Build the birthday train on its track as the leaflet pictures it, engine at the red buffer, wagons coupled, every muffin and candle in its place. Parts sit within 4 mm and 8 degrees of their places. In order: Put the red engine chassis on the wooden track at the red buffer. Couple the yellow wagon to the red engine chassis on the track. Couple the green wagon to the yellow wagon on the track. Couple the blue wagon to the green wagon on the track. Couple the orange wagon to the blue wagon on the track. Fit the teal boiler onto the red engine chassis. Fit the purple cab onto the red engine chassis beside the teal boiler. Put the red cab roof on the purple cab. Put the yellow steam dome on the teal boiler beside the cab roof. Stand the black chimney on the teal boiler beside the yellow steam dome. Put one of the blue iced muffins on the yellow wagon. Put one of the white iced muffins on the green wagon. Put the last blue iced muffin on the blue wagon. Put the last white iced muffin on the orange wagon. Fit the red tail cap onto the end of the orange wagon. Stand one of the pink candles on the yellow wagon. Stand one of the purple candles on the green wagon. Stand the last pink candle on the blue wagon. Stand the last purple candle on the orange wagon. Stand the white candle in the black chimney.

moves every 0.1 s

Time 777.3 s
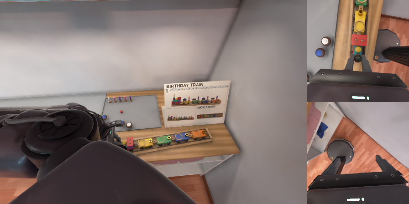C548 R600617210500600500574500433110e583519144 L451657317530595505516500401022e385544276 E542548

L499503499
L499504499
L500504499
L500504500500500499500
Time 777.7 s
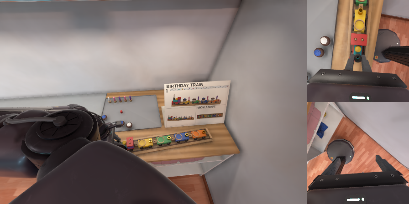C548 R600617210500600500574500433110e582519144 L451659317530595505516500401022e385545277 E542548

L499504500
L499504499
L500504499
L500504500
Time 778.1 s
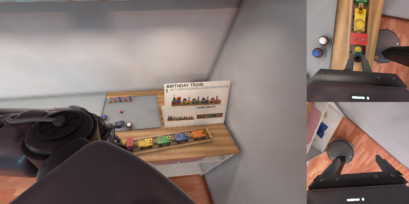C548 R600616210500600500574500433110e583519144 L451661317531595505516500401022e385546278 E542548

L500504499
L499503499
hold
hold
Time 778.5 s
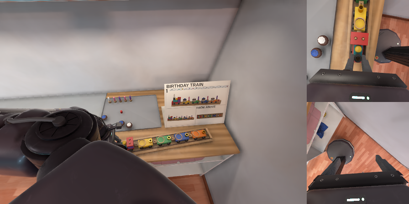C548 R600617210500600500574500433110e582519144 L451662317531595505516500401022e385546279 E542548

hold
L500500499500500500513
hold
hold
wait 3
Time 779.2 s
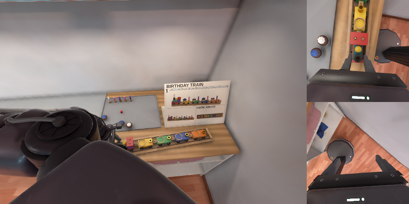C548 R600617210500600500574500433110e583519144 L451662317531595505516500401035e385546279 E542548

L500499500
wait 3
L499494499
L499488499
L500484499e500495488
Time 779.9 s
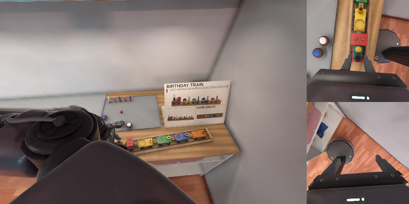C548 R600616210500600500574500433110e583519144 L451660317531595505516500401035e385545277 E542548

L500483500
L499488503500500501500
L498495508500500502526
L497500518499500504500
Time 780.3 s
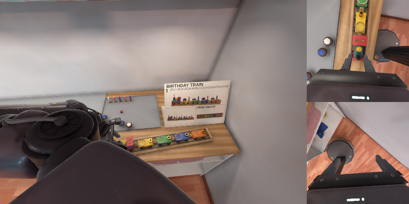C548 R600616210500600500574500433110e582519144 L450654319529595505516500401035e385543276 E542548

L494501529499500506500
L491502541499500509500
L490504549498499511500e510514551
L490511553498499512500e515517555
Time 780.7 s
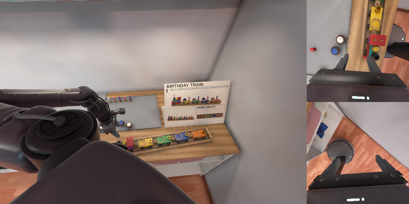C548 R600617210500600500574500433110e583519144 L447656336517598503517500401061e387548293 E542548

L490518552499500512500
L491523543499500510500
L493523532499499507500
L495518519500500505500
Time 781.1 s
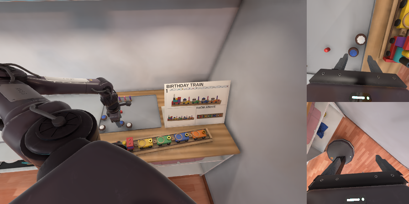C548 R600616210500600500574500433110e582519143 L443665355503600500517499402061e396553313 E542548

L497511509500500503500
L498505503
hold
hold
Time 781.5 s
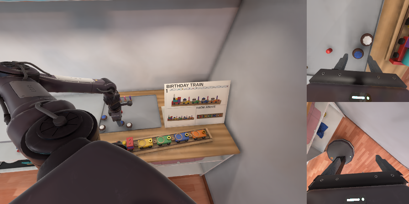C548 R600616210500600500574500433110e582519143 L443669358500600500517500402061e399554318 E542548

hold
L500503499
L499508499
L499514499
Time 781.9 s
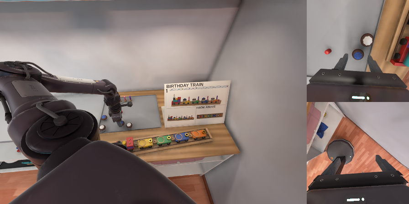C548 R600616210500600500574500433110e582519143 L442671358500600500518500402061e400554318 E542548

L499517499
L500515499
L500510499
hold
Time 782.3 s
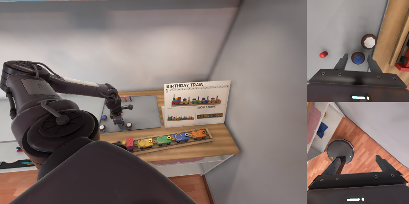C548 R600616210500600500574500433110e582519143 L442677357500600500517500402061e402555322 E542548

L499500499
hold
L500500499500500500473
hold
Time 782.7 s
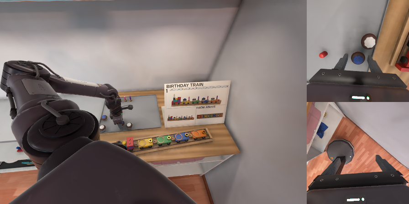C548 R600616210500600500574500433110e582519143 L442677358500600500517500402061e403555322 E542548

hold
hold
hold
hold
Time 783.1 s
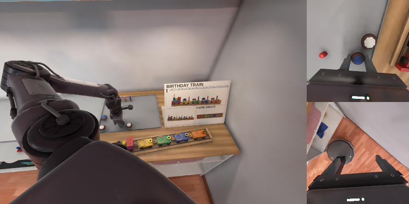C548 R600616210500600500574500433110e582519143 L442677358500600500517500402039e403556322 E542548

hold
hold
hold
L500499499501500500497
hold
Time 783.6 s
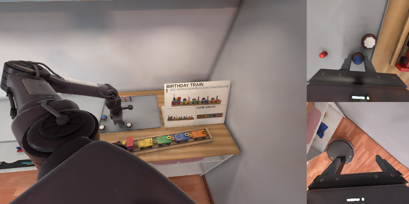C548 R600616210500600500574500433110e582519143 L442677358500600500517500402036e403555322 E542548

L499499499
hold
hold
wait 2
L500493499
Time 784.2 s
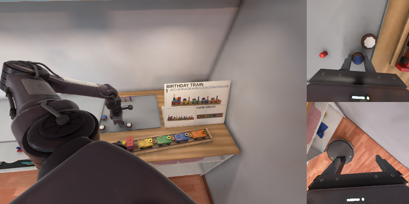C548 R600616210500600500574500433110e582519143 L442677357500600500517500402036e402555322 E542548

L500484499
L500475499
L501471499
L507478497500499500500
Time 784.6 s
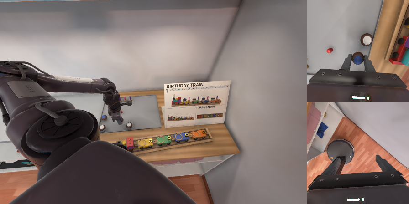C548 R600616210500600500574500433110e582519143 L443666358500600501518501402036e399553317 E542548

L514489495499498500500
L527496490499497500500
L539498484500495500500
L546499475500493501500
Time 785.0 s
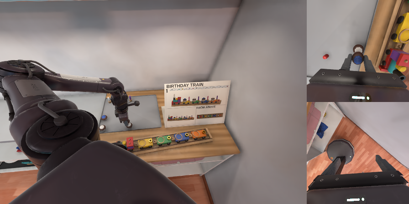C548 R600616210500600500574500433110e582519143 L456665352500600500524500403036e401554320 E542548

L549499466500491500500
L546500457500491500500
L539500452500491500500
L530499454500492499500e520505517
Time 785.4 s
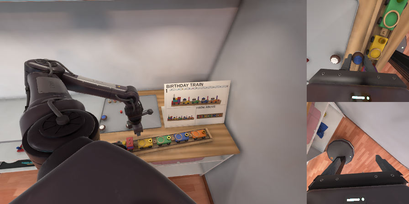C548 R600616210500600500574500433110e582519143 L475665334500600500537500407036e410558329 E542548

L521499458500494499500
L513500470500496500500
L506502480499497500500
L502501491
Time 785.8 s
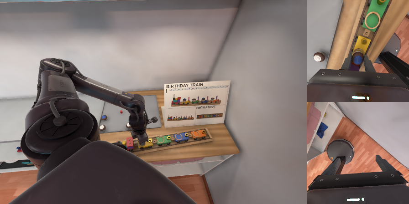C548 R600617210500600500574500433110e582519143 L480665323500600500542500409036e416560334 E542548

L500500497
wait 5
L499500500
hold
hold
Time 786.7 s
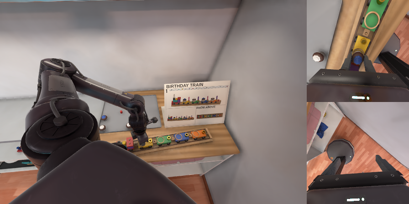C548 R600617210500600500574500433110e582519143 L480666322500600500542500409036e416560334 E542548

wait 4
L499501499
L499503498
L499504498
L499504499
